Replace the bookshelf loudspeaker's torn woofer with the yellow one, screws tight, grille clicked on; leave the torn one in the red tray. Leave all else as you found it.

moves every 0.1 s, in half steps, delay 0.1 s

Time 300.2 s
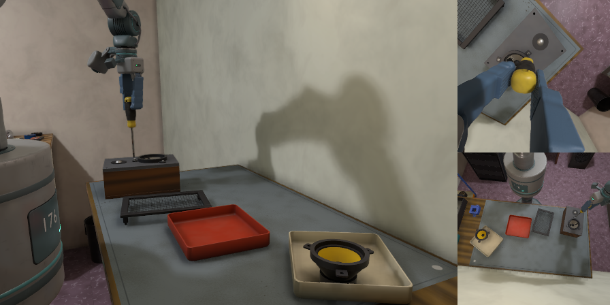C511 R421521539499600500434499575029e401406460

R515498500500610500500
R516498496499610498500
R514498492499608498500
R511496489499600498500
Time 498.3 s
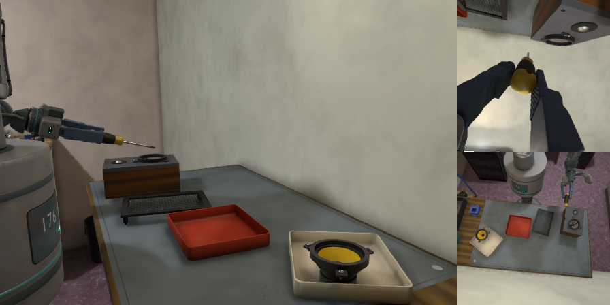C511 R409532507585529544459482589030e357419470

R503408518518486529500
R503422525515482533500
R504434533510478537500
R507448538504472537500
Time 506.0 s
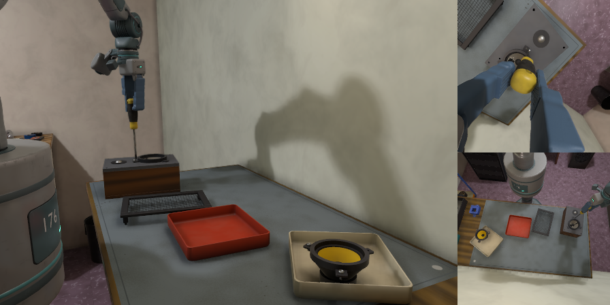C511 R422522540500600500429500570030e402407462

R497502497
hold
R497500497
R496498495
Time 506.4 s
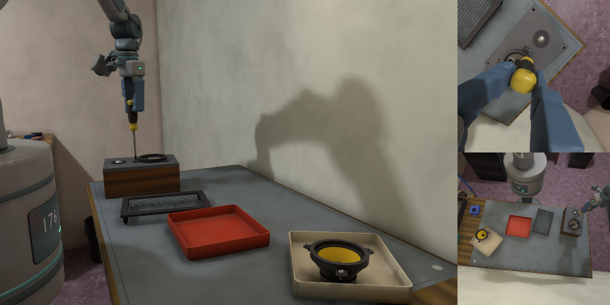C511 R422523540500600500429500570030e402408462

hold
R496496495
R494496496
R494496496
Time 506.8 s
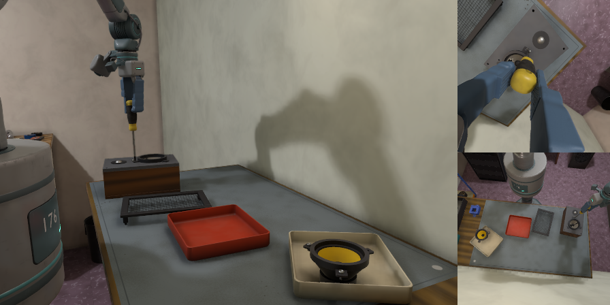C511 R421523540500600500429500570030e402408462

R494496496
R496496495
R496496495
R494498496
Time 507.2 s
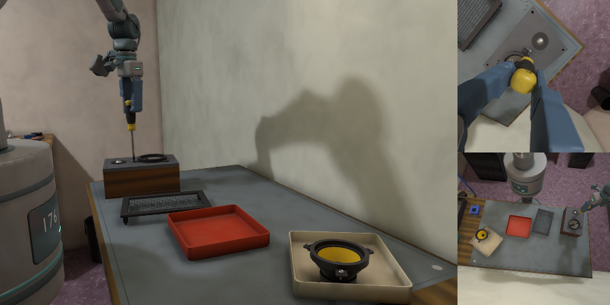C511 R421523539500600500429500570030e401407462

R494498496
R494496496
R496496495
R495496493
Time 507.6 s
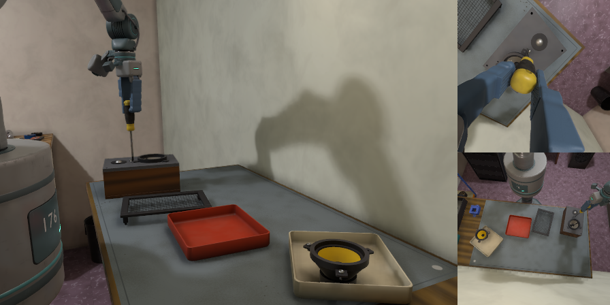C511 R420523539500600500429500570030e401407462

R496498495
R494498496
hold
hold
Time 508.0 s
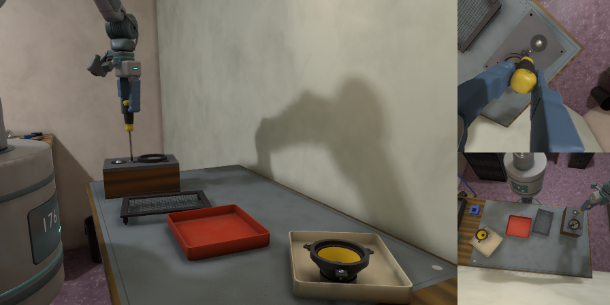C511 R419523539500600500429500570030e400407461

hold
R498496501
R495496504
R493496503
R490496502
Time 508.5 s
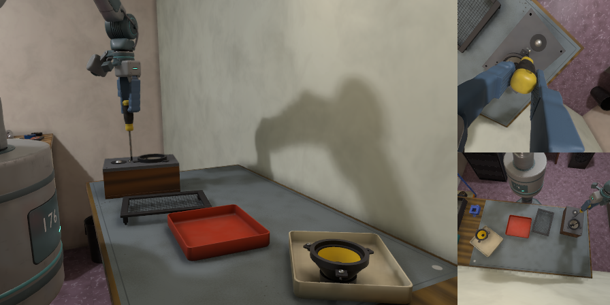C511 R419523539500600500429500570030e400407462

R489496500
R490498496
R493498494
R495496493
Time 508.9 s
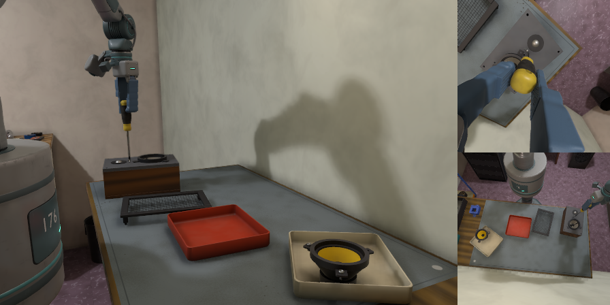C511 R417523540500600500429500570030e399407462

R497496493
R499496492
R499496492
R500496494
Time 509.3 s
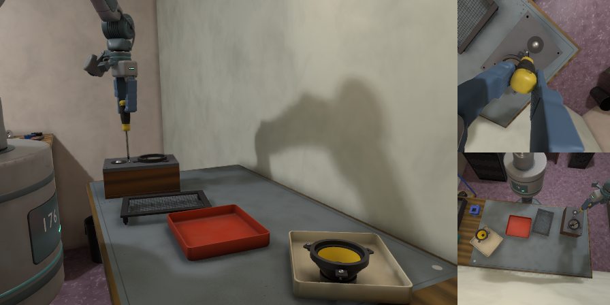C511 R416523539500600500429500570030e399406461

R502498493
R502498493
R502496493
R500496494
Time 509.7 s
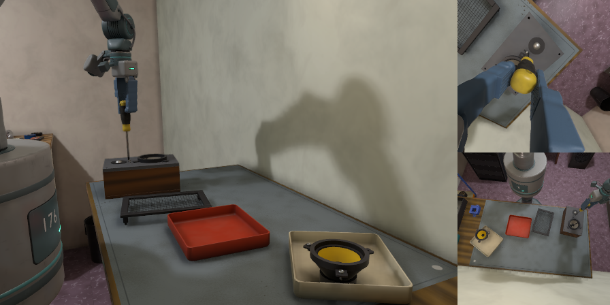C511 R417523538500600500429500570030e399406461

R500496494
R500496494
R501496491
hold
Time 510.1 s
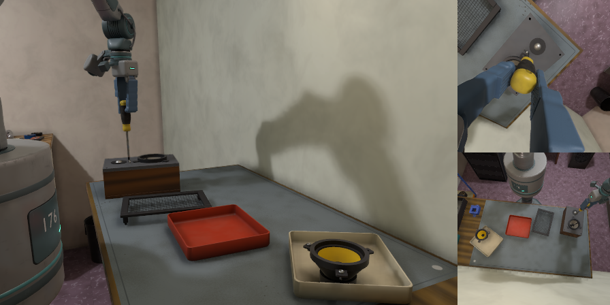C511 R417523537500600500429500570030e400405460

R500496494
R500498496
R500498496
hold
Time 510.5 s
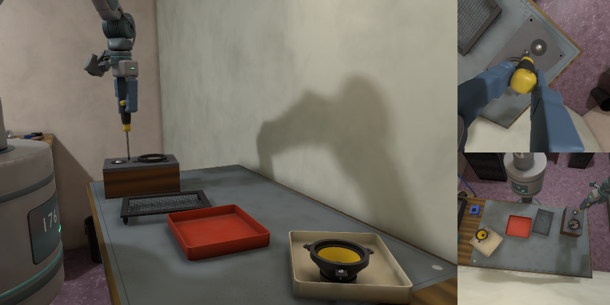C511 R418523536500600500429500570030e400405460

hold
R497496497
hold
R498496494
hold
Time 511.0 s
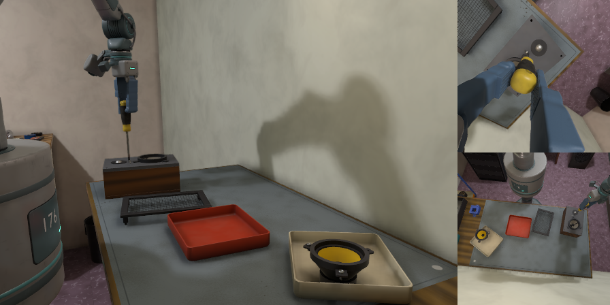C511 R418523536500600500429500570030e400405459

R500496494
R501498491
R501498491
R500496494
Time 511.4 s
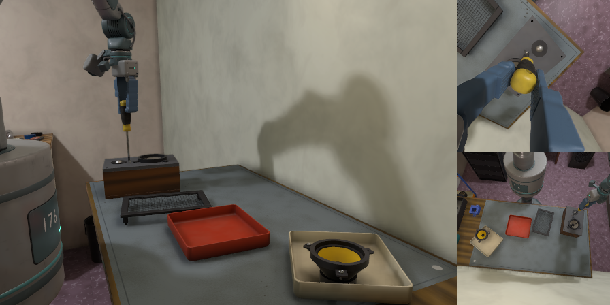C511 R418523535500600500429500570030e400404459

R500496494
R502496493
R502498493
R500498494
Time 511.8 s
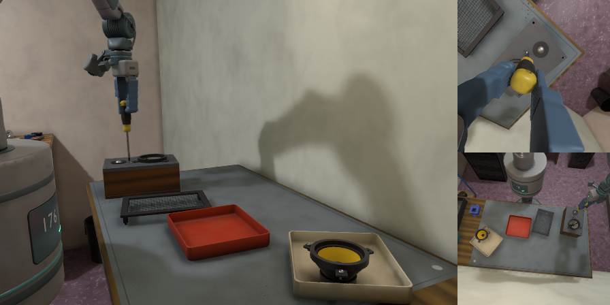C511 R418523534500600500429500570030e400404458

R500496494
R502496493
R501496491
hold
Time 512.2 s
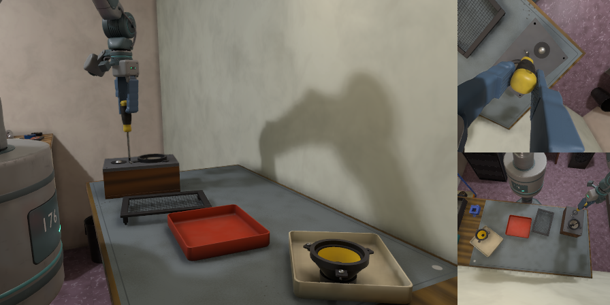C511 R419523533500600500429500570030e400404458

hold
hold
hold
R499498498
R502498499
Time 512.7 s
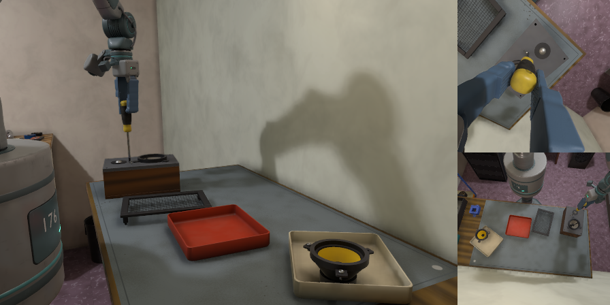C511 R419523532500600500429500570030e400403457

R504496500
R507496502
R508496499
R507498495
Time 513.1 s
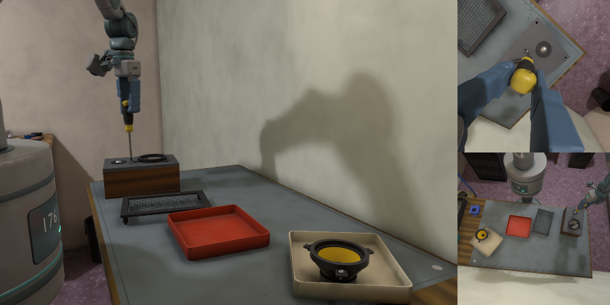C511 R421523533500600500429500570030e401404458

R504498494
R502498493
R499496492
R495496493
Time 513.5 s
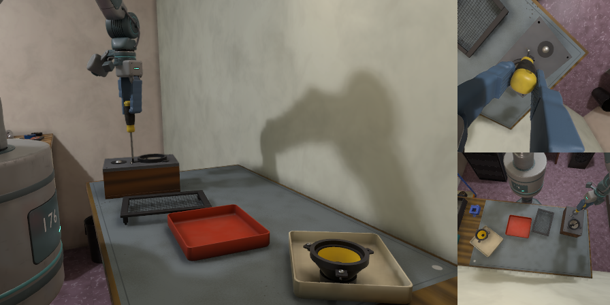C511 R422523532500600500429500570030e401404458

R494496496
R494496496
R494496496
R494498496
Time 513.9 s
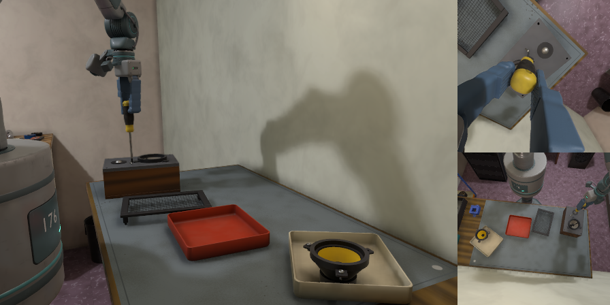C511 R421523532500600500429500570030e401403457

R494498496
R494496496
R494496496
R496496495
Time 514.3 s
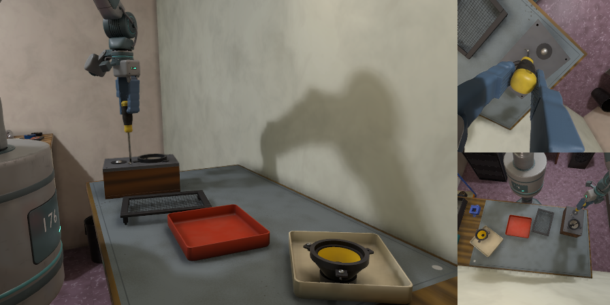C511 R420523531500600500429500570030e401403457

R496498495
R494496496
R494496496
R496496495
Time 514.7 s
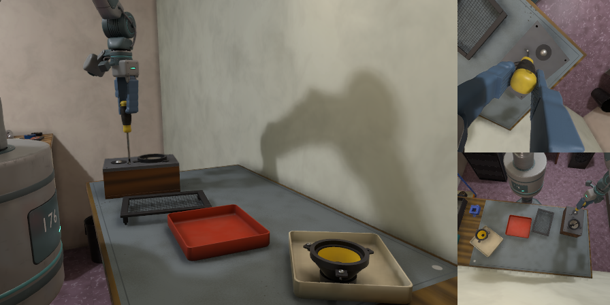C511 R419523531500600500429500570030e400403457

hold
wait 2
R495498498
R492498497
R489496494
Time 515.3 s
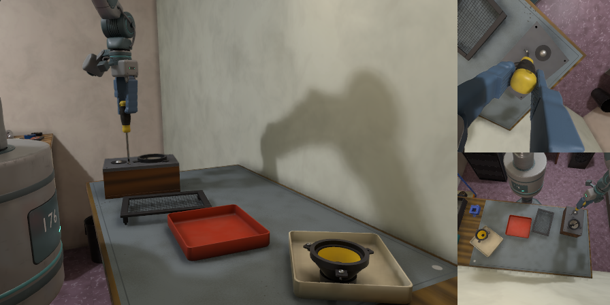C511 R419523531500600500429500570030e400403456

R490496491
R491498488
R495498487
R497496488
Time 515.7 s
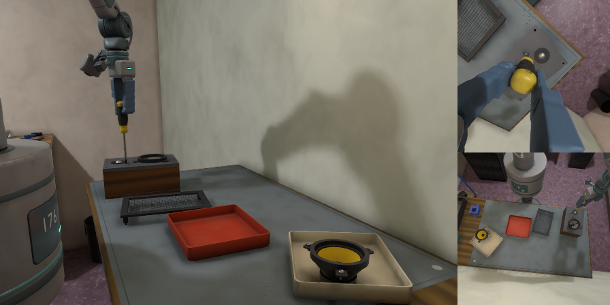C511 R417523529500600500429500570030e399402456

R500496489
R501498491
R502498493
R502498495
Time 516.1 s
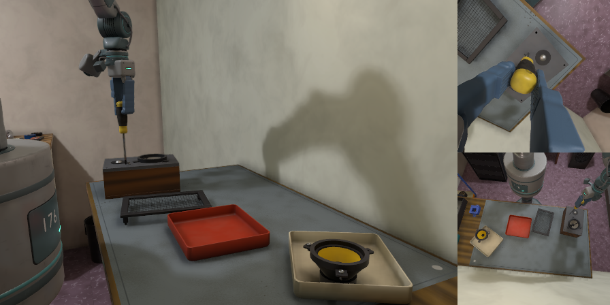C511 R417523528500600500429500570030e399401454

R502496495
R502496495
R502496495
R503498497
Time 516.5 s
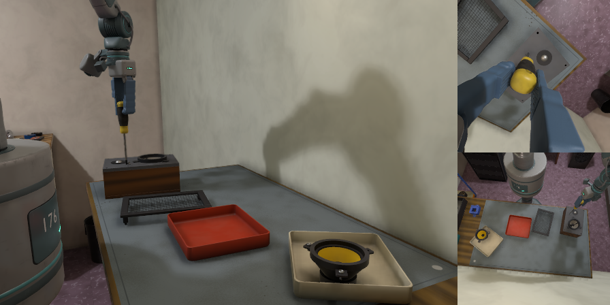C511 R418523527500600500429500570030e400401454

R503498497
R503498497
R503496497
R504496499
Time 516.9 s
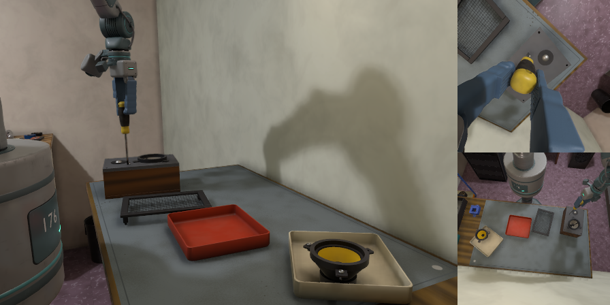C511 R419524527500600500429500570030e400401454

hold
R502498499
R502496499
R502496499
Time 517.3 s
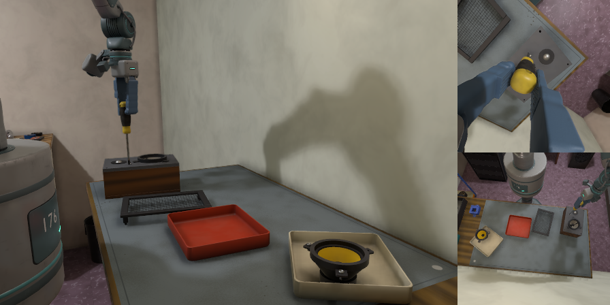C511 R420524527500600500429500570030e400401454

R502496499
R502498499
R502498499
R501496502
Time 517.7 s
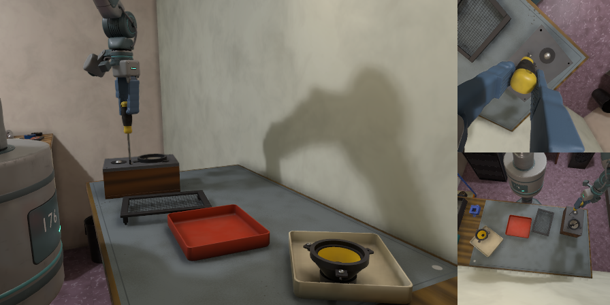C511 R421524528500600500429500570030e401402455

hold
hold
R499498498
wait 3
R497494497
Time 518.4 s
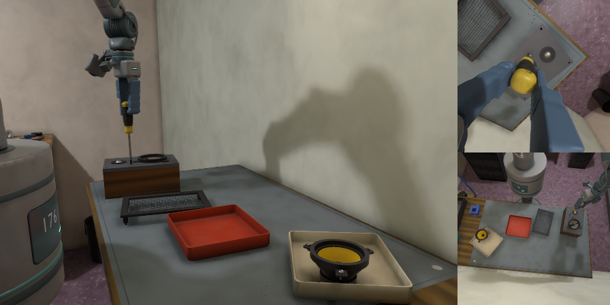C511 R421524528500600500429500570030e401402455

R499492496
R499490496
R499488496
R500488500
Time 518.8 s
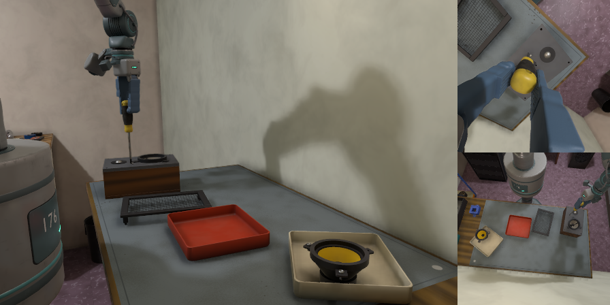C511 R421523528500600500429500570030e401401455

R501488504
R505490507
R506494510
R506496510
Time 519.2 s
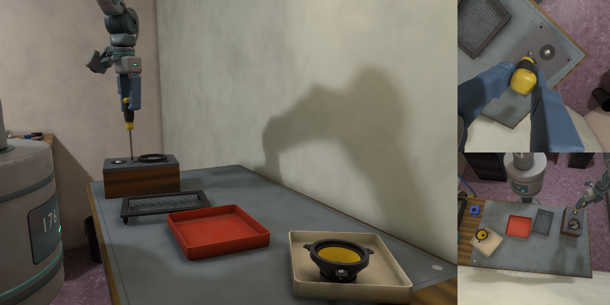C511 R422521529500600500429500570030e401401454

R506496510
hold
R499496498
hold
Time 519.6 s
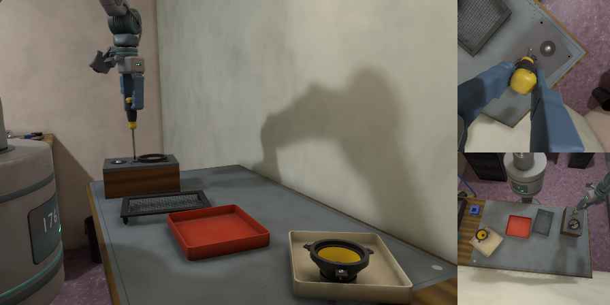C511 R423521531500600500429500570030e402403456

hold
hold
R499500496
R497502493
R496504491
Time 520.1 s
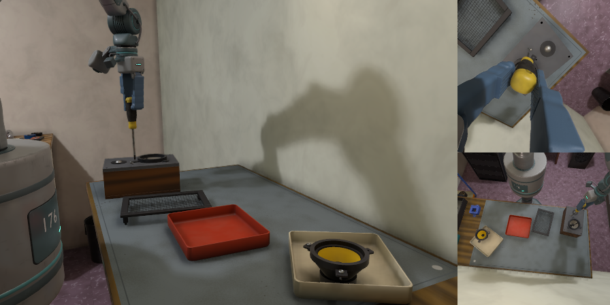C511 R423521531500600500429500570030e402403456

R494506491
R495506493
R497504497
R497502497
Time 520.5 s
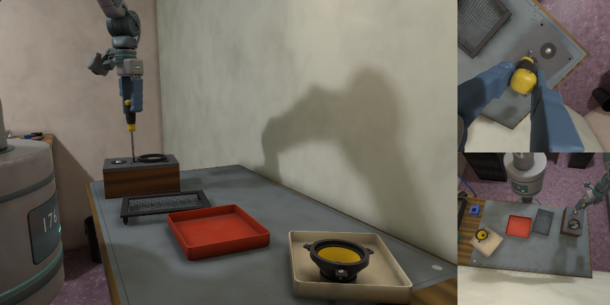C511 R423523530500600500429500570030e402403456

R496500495
R494496496
R494496496
R494496496
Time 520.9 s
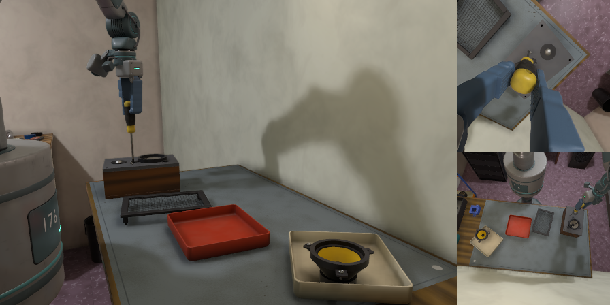C511 R422523530500600500429500570030e402403456

R494496496
R494496496
R494498496
R494498496
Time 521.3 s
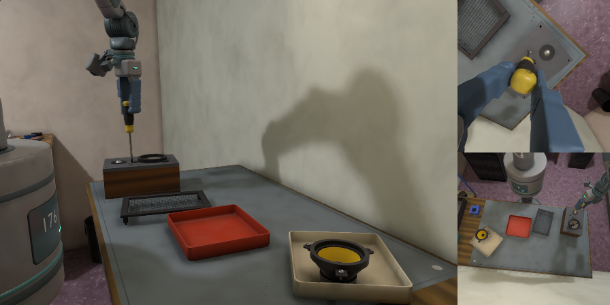C511 R421523530500600500429500570030e401402456

R494498496
R494496496
R496496495
R496496495
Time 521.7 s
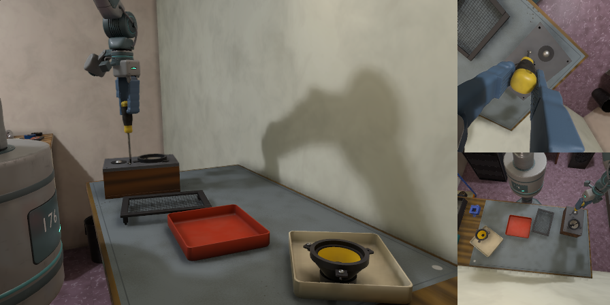C511 R420523529500600500429500570030e401402456

R495498493
hold
R496496495
R495496493
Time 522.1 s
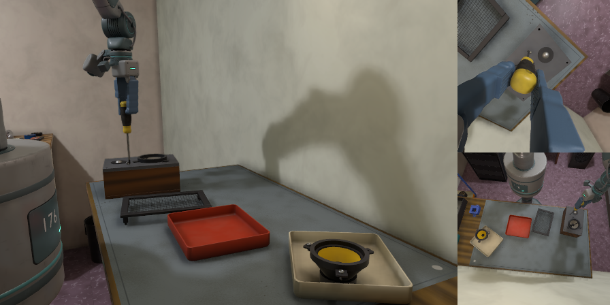C511 R420523529500600500429500570030e400402455

R495496493
R497496493
hold
R500496494
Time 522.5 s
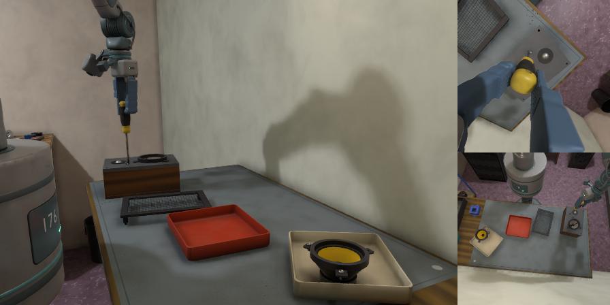C511 R419523528500600500429500570030e400401455

R499496492
hold
R498498494
hold
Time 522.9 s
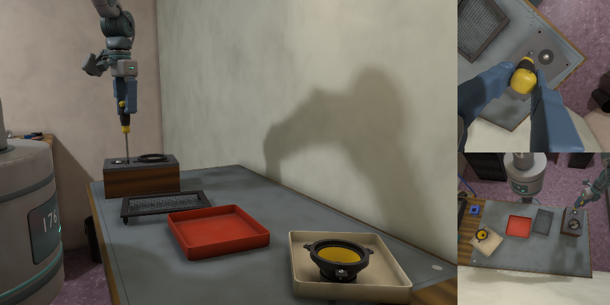C511 R419523527500600500429500570030e400401454

hold
hold
R499494498
hold
R501490497
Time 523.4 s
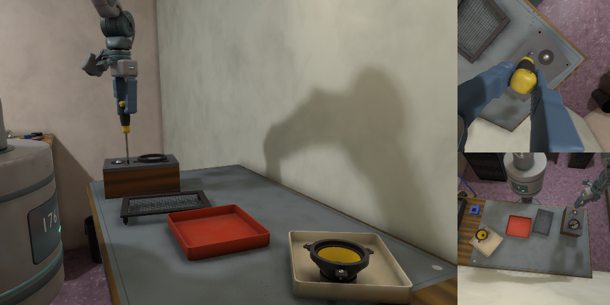C511 R419523527500600500429500570030e400401454

R502484499
R500476500500498500500
R499470498497494499500
R498470494497482497500
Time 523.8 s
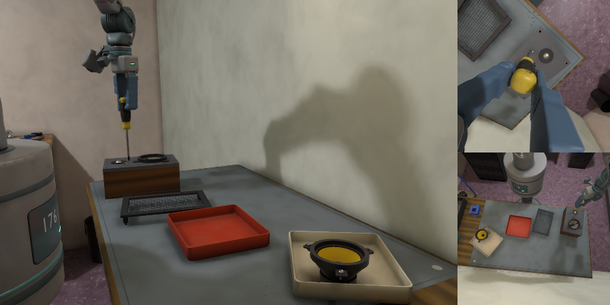C511 R420520527500600500428500569030e400400453

R496476491494472496500
R495484487491460493500
R495494487488450492500
R492502486486444491500
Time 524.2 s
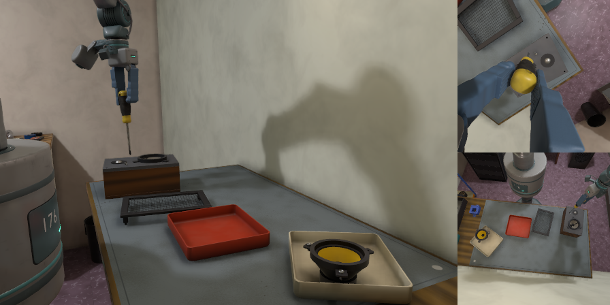C511 R420516525505600495413507549030e398399452

R493504483484440491500
R493504483482440492500
R493504483480442493500
R493506483478442494500
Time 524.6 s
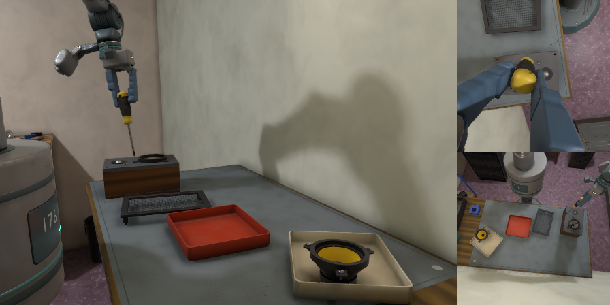C511 R418517523516598487401516504030e395400454

R494506485479442495500
R493506483477442496500
R493504483474444495500
R494506485474444493500
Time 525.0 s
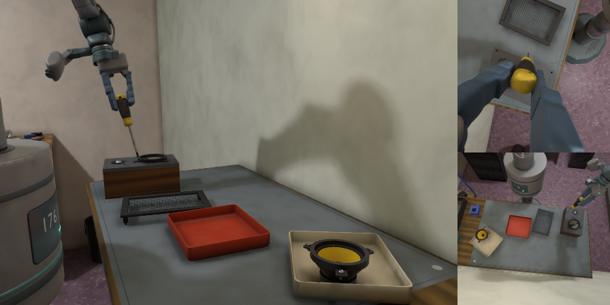C511 R418519520525595481408517464030e392402456

R494506485474444495500
R493506483471444497500
R494504485471446497500
R495504487468446495500
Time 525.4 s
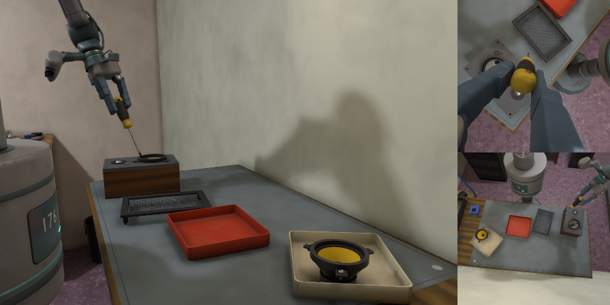C511 R417521517538589475433508426030e388404459

R494504485468448495500
R494506485466448496500
R496504484464448495500
R495504487464450495500
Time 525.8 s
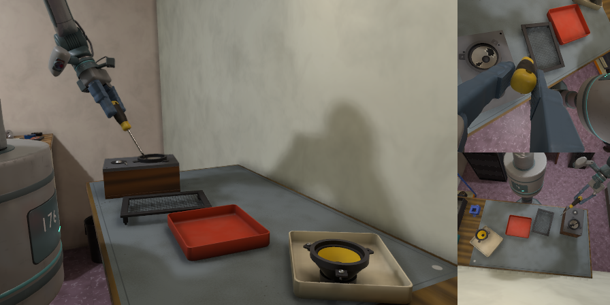C511 R416522515551581472469488406030e384406462

R495506487464452495500
R495506487462452496500
R495506487462456496500
R496502491477472496500
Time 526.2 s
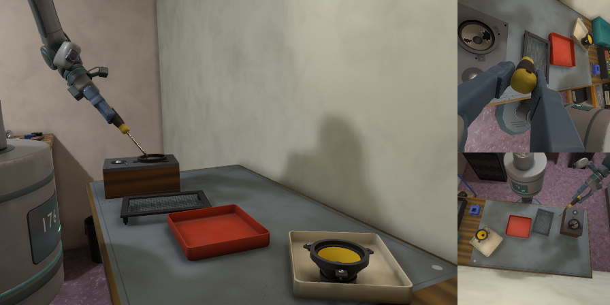C511 R415524512564571472504460408030e379409465

hold
hold
R499498498
R499498498500500500500
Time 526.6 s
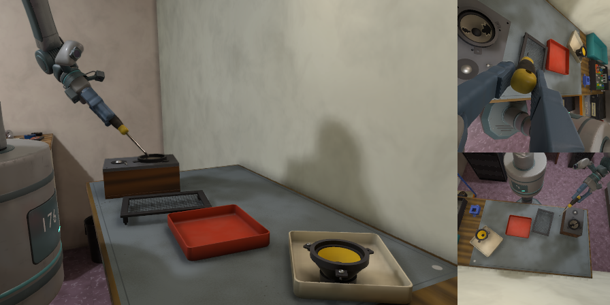C511 R415525511569567473514451414030e377410466

hold
R498500494491490499500
R496506491473472498500
R496510489459458495500
R494510490454456492500
